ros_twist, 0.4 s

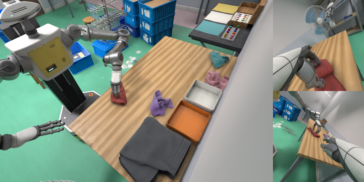R 509 -349 920, 7 20 -98, 32 92 21, 39, tips 30 105 101, 29 155 104, 5 166 110, -18 153 110. L 563 120 847, 13 -19 -97, -56 80 -23, 53, tips 13 -17 134, 25 -86 135, 7 -86 135, -11 -86 132. Base. Camera 1083 -253 1601, -42 47 -78, 80 60 -7

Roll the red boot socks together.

right_twist: {linear: {x: 0.000, y: 0.000, z: 0.000}, angular: {x: 0.00, y: 0.00, z: 0.00}}
right_gripper: {position: 0.040}
right_thumb: {thumb_x: 0.000, thumb_y: 0.000, thumb_z: 0.000}
right_index: {index_x: 0.000, index_y: 0.000, index_z: 0.000}
right_middle: {middle_x: 0.000, middle_y: 0.000, middle_z: 0.000}
right_ring: {ring_x: 0.000, ring_y: 0.000, ring_z: 0.000}
left_twist: {linear: {x: -0.005, y: 0.002, z: -0.029}, angular: {x: 0.02, y: 0.02, z: -0.01}}
left_gripper: {position: 0.043}
left_thumb: {thumb_x: -0.001, thumb_y: -0.008, thumb_z: -0.001}
left_index: {index_x: 0.000, index_y: 0.017, index_z: 0.000}
left_middle: {middle_x: 0.000, middle_y: 0.015, middle_z: 0.000}
left_ring: {ring_x: 0.000, ring_y: 0.012, ring_z: 0.000}
cmd_vel: {linear: {x: 0.000, y: 0.000}, angular: {z: 0.000}}
